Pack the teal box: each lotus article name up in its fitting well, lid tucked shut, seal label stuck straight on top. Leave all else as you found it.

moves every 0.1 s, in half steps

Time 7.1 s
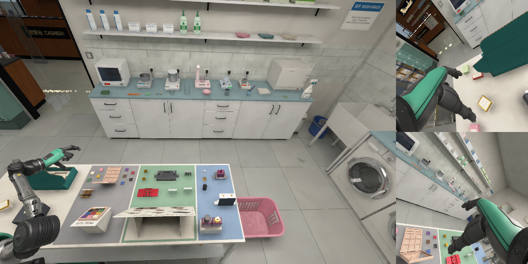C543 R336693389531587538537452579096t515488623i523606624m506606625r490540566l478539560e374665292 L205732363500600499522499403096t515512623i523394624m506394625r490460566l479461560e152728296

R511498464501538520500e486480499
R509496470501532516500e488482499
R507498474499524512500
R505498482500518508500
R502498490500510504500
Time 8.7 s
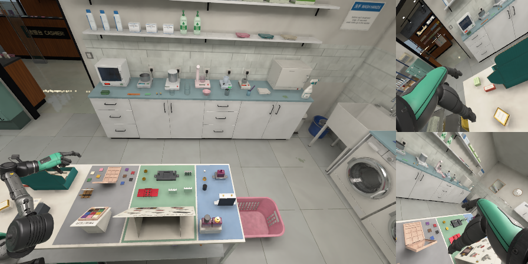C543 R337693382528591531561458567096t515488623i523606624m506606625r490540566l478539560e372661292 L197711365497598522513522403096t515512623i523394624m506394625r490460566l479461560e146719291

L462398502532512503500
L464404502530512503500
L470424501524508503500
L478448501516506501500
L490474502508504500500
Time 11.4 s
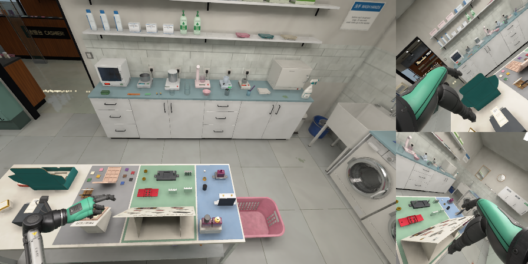C543 R405693325533591526572458555096t515488623i523606624m506606625r490540566l478539560e421661231 L257691336505591542488542410096t515512623i523394624m506394625r490460566l479461560e195715266

hold
hold
hold
L502498496
hold
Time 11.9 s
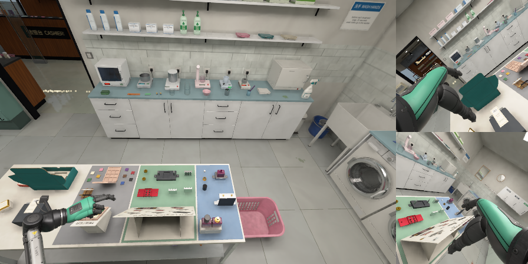C543 R404693325534591525572458555096t515488623i523606624m506606625r490540566l478539560e421661231 L256691337505591541488542410096t515512623i523394624m506394625r490460566l479461560e195715266

hold
hold
hold
B500499500
B500497500
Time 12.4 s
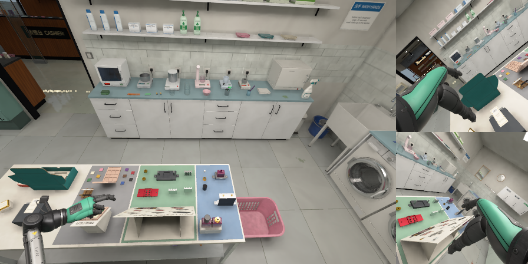C543 R404693325534591525572458555096t515488623i523606624m506606625r490540566l478539560e422661231 L256692337505591541488542410096t515512623i523394624m506394625r490460566l479461560e195715266

B500494500
B500492500
B500489500
B500486500
B500482500
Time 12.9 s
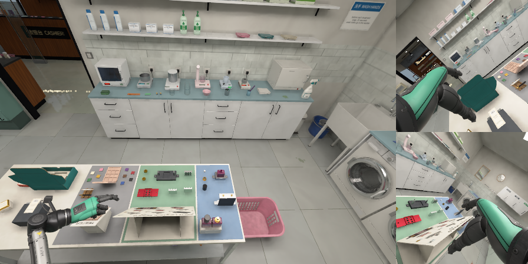C543 R408693325534591525572458555096t515488623i523606624m506606625r490540566l478539560e426661231 L261691337505591541488542410096t515512623i523394624m506394625r490460566l479461560e200715266

B500479500
B500476500
B500474500
B500472500
B500469501
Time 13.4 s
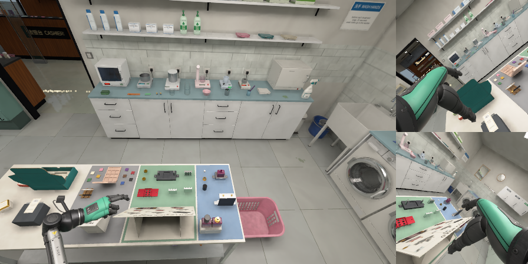C543 R421693326534591525572458555096t515488623i523606624m506606625r490540566l478539560e438661231 L273691337505591541488542410096t515512623i523394624m506394625r490460566l479461560e211715267

B500466501
B500463500
B500461500
B500458500
B500456501
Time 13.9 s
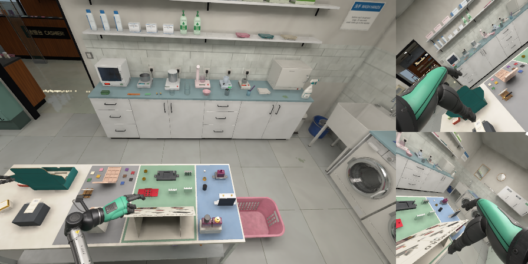C543 R439693327533591526572458555096t515488623i523606624m506606625r490540566l478539560e457661232 L291691338505591541488542410096t515512623i523394624m506394625r490460566l479461560e230715267

B500453500
B500451501
B500449500
B500448501
B500446500
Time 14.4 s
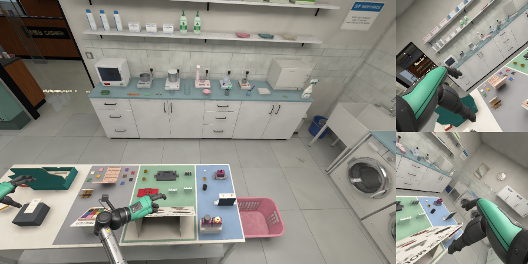C543 R464693328533591526572458555096t515488623i523606624m506606625r490540566l478539560e481661233 L316691339505591541488542410096t515512623i523394624m506394625r490460566l479461560e255715268

B500444500
B500442500
B500440501
B500438501
B500437500
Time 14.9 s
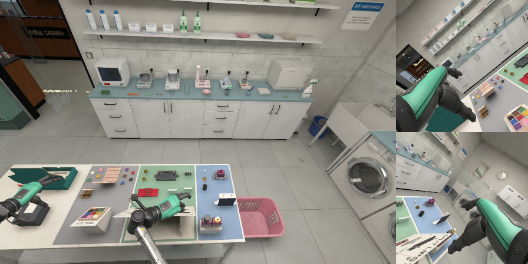C543 R492693330533591526572458555096t515488623i523606624m506606625r490540566l478539560e510661235 L345691340505591541488542410096t515512623i523394624m506394625r490460566l479461560e284715269

B500437500
B500436501
B500434501
B500433501
B500432500
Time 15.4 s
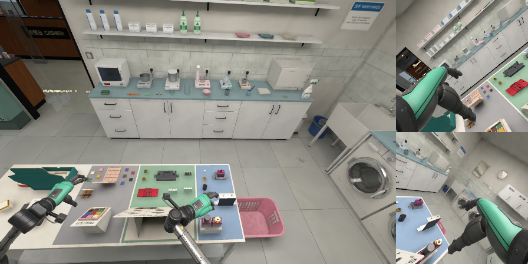C543 R524693331533591526572458555096t515488623i523606624m506606625r490540566l478539560e543661237 L377691342505591541489542410096t515512623i523394624m506394625r490460566l479461560e316715271

B500432500
B501431500
B501432501
B500431501
B500431501
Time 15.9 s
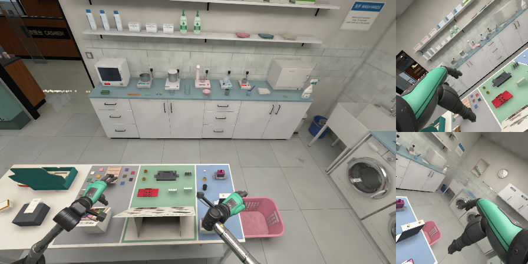C543 R559693334533591526572458556096t515488623i523606624m506606625r490540566l478539560e577661239 L411691344505591541489542410096t515512623i523394624m506394625r490460566l479461560e350715272

B500430500
B500431500
B500431500
B500432501
B500432501
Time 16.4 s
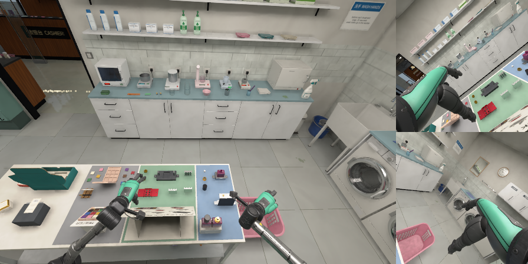C543 R593693335533591526572458556096t515488623i523606624m506606625r490540566l478539560e611661241 L445691345505591541489542410096t515512623i523394624m506394625r490460566l479461560e385715274

B500433501
B500434500
B500435500
B500436500
B500437501
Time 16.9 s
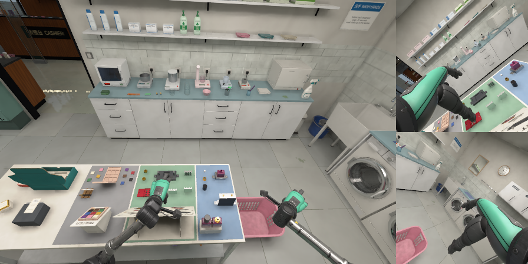C543 R626693337533591526572458556096t515488623i523606624m506606625r490540566l478539560e644661243 L478691347505591541489542410096t515512623i523394624m506394625r490460566l479461560e417715276

B500438501
B500439501
B500441500
B500443500
B501445500
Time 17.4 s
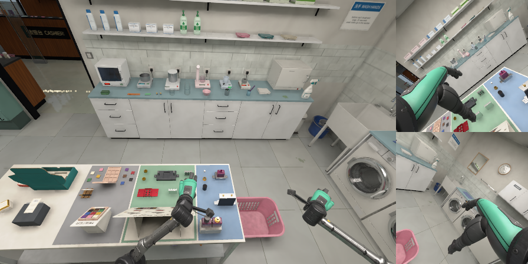C543 R656693339533591526571458556096t515488623i523606624m506606625r490540566l478539560e674661245 L508691348505591541489542410096t515512623i523394624m506394625r490460566l479461560e447715277

B500446501
B500448501
B500450501
B500453500
B500455500
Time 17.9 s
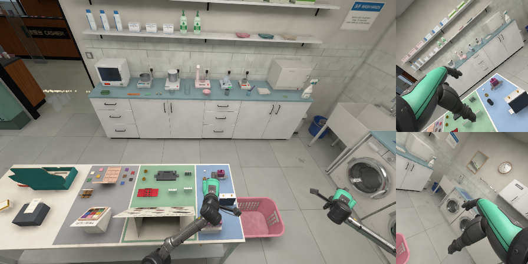C543 R681693341533591526571458556096t515488623i523606624m506606625r490540566l478539560e700661247 L534691350504591541489542410096t515512623i523394624m506394625r490460566l479461560e473715278

B500457500
B500459500
B500462500
B500465500
B500467501
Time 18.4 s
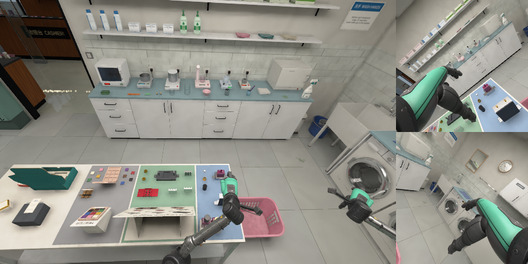C543 R701693342533591526571458556096t515488623i523606624m506606625r490540566l478539560e720661248 L554691351504591541489542410096t515512623i523394624m506394625r490460566l479461560e493715280

B500469501
B500472500
B500476500
B500478500
B500481500
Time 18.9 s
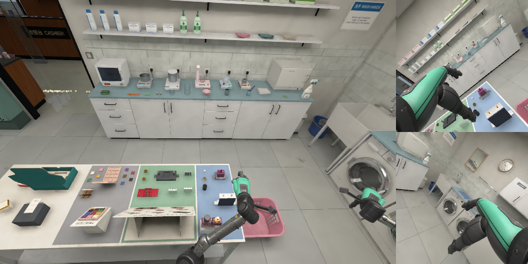C543 R715693343533591526571458556096t515488623i523606624m506606625r490540566l478539560e733661249 L567691352504591541489542410096t515512623i523394624m506394625r490460566l479461560e506715280

B500484500
B500487500
B500489500
B500493500
B500496500
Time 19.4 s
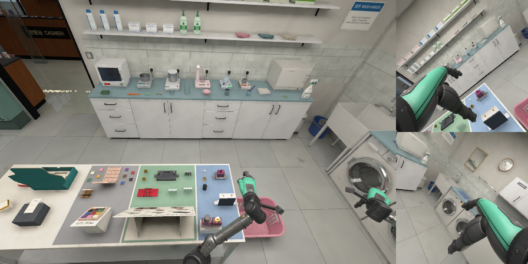C543 R721693344533591526571458556096t515488623i523606624m506606625r490540566l478539560e740661249 L573691352504591541489542410096t515512623i523394624m506394625r490460566l479461560e513715281

hold
hold
hold
hold
hold
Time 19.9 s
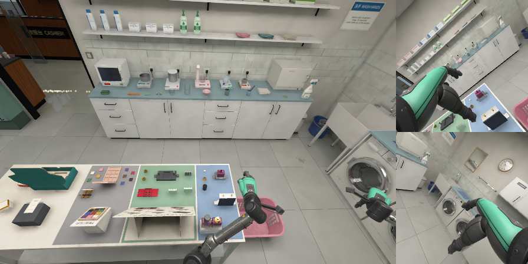C543 R721693343533591526571458556096t515488623i523606624m506606625r490540566l478539560e740661249 L573691352505591541489542410096t515512623i523394624m506394625r490460566l479461560e513715281

B500499500
B500494500
B499485500
B498476500
B498467500
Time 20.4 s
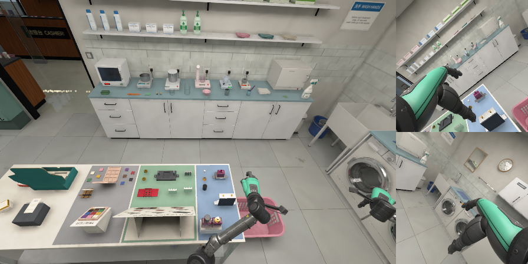C543 R727692343533591526571458556096t515488623i523606624m506606625r490540566l478539560e745661249 L579692352505591541490542410096t515512623i523394624m506394625r490460566l479461560e518715280

B498460500
B497453500
B496448499
B496444499
B496442499
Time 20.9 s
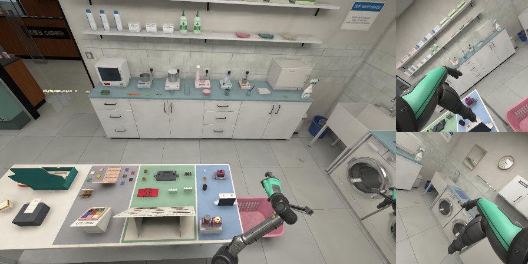C543 R753693343533591526571458556096t515488623i523606624m506606625r490540566l478539560e769661249 L605691352505591541489542410096t515512623i523394624m506394625r490460566l479461560e542715281

B496441500
B496442500
B497445500
B497449499
B497455500
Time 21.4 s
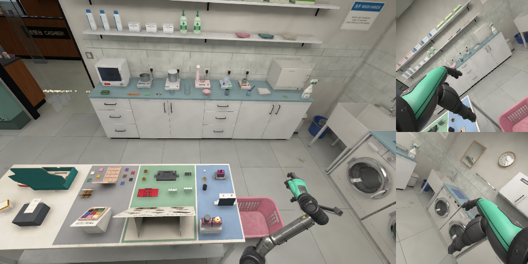C543 R781693343533591526571458556096t515488623i523606624m506606625r490540566l478539560e797661248 L633691352504591541489542410096t515512623i523394624m506394625r490460566l479461560e570715281

B497461500
B498469500
B499477499
B499488500
B500495501
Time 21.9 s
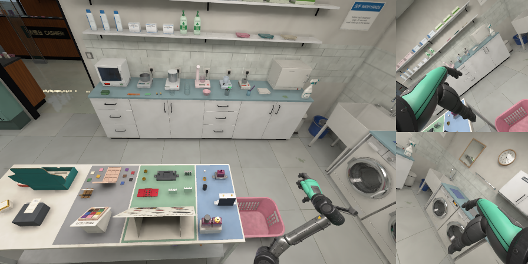C543 R794693343533591526572458556096t515488623i523606624m506606625r490540566l478539560e811661248 L646691352504591541489541410096t515512623i523394624m506394625r490460566l479461560e584715281

B500497503
B500494505
B500490509
B500487512
B500483515
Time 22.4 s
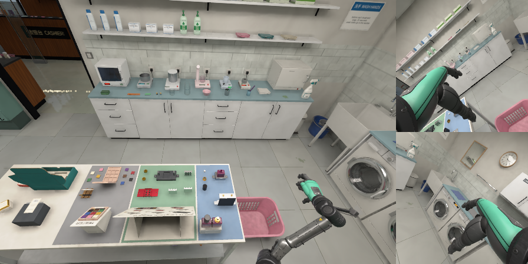C543 R794693346532591527570458558096t515488623i523606624m506606625r490540566l478539560e814661251 L646691351504591541492542409096t515512623i523394624m506394625r490460566l479461560e587715278

B500480518
B501476522
B501473526
B501469529
B501466531
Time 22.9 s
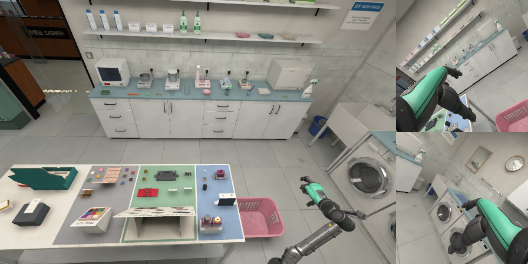C543 R797693355530591530565458564096t515488623i523606624m506606625r490540566l478539560e825661261 L649691347500591542499542409096t515512623i523394624m506394625r490460566l479461560e596715270

B501462534
B501459537
B501456540
B502454542
B502451545
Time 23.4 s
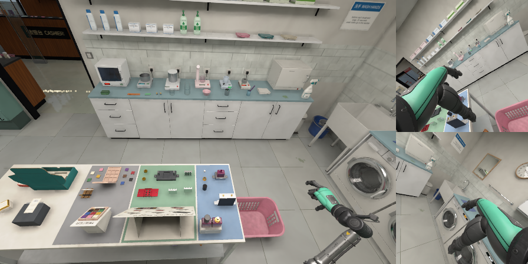C543 R801693369526591533555458572096t515488623i523606624m506606625r490540566l478539560e841661280 L655691342494591541512542410096t515512623i523394624m506394625r490460566l479461560e612715259

B502449547
B502447549
B503444551
B503442553
B503440554
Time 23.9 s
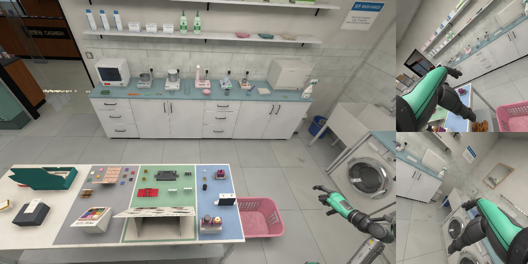C543 R803693389520591537542458580096t515488623i523606624m506606625r490540566l478539560e857661308 L664691336487591540527542413096t515512623i523394624m506394625r490460566l479461560e636715248

B503439556
B503437557
B503436559
B504434560
B504433561
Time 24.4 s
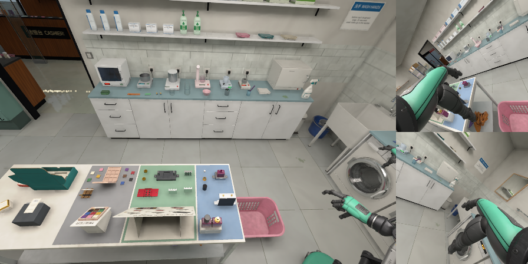C543 R801692412512591541525458587096t515488623i523606624m506606625r490540566l478539560e870661343 L675691332479591536544542421096t515512623i523394624m506394625r490460566l479461560e665715240

B504433561
B504433561
B504432562
B503432562
B504432562
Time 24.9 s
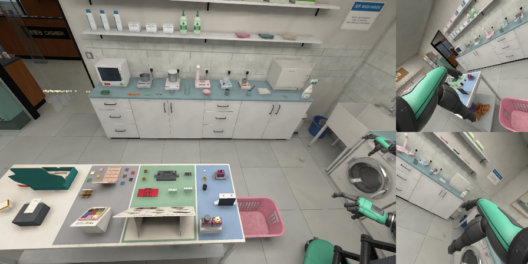C543 R793693435503591542506458591096t515488623i523606624m506606625r490540566l478539560e876661382 L688691331472591531560542432096t515512623i523394624m506394625r490460566l479461560e698715238

B504432562
B504432562
B503434561
B504434560
B504435559
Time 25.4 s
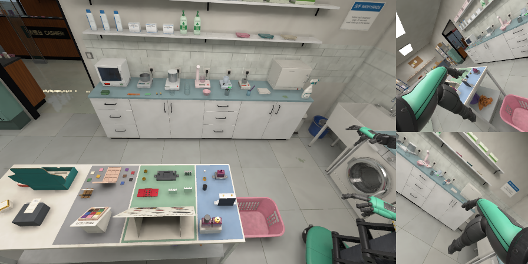C543 R781693456494591542486458590096t515488623i523606624m506606625r490540566l478539560e873661422 L701691332466591524573542446096t515512623i523394624m506394625r490460566l479461560e730715243

B503436558
B503439557
B503440555
B503441554
B502443552
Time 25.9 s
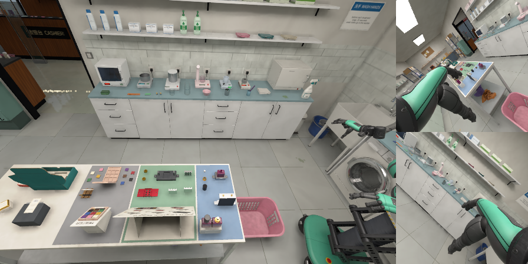C543 R767693472486591540469458585096t515488623i523606624m506606625r490540566l478539560e863661457 L711691335462591517582542461096t515512623i523394624m506394625r490460566l479461560e758715254

B503445550
B503448547
B502450545
B501453543
B502455541
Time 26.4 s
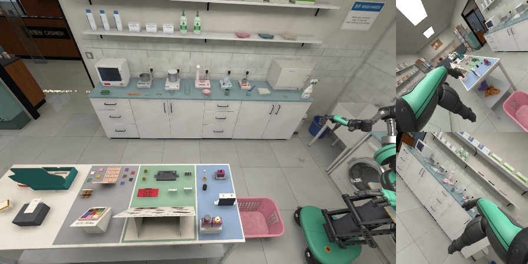C543 R752693484480591537456458579096t515488623i523606624m506606625r490540566l478539560e850661485 L720691339460591511587542475096t515512623i523394624m506394625r490460566l479461560e779715267

B502458538
B501461535
B501465533
B501468530
B501471527
